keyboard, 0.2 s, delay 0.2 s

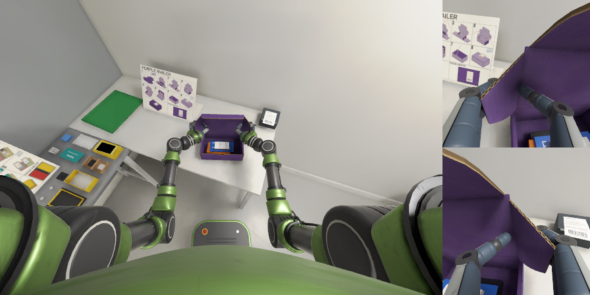R 131 725 569, -10 31 94, 99 0 10, 19, tips 0 -17 143, 12 19 145, -12 19 145. L -119 725 576, 16 31 94, 99 1 -17, 10, tips 0 12 141, 12 -15 144, -12 -17 145. Base. Head 0 60. Camera 906, 0 87 50, 100 0 0

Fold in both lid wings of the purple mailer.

R> a8 s1 x16 thumb 0 2 -1 index 0 -3 -1 middle 0 -3 -1 L> d8 s2 x10 thumb 0 -3 -1 index 0 3 -1 middle 0 3 -1
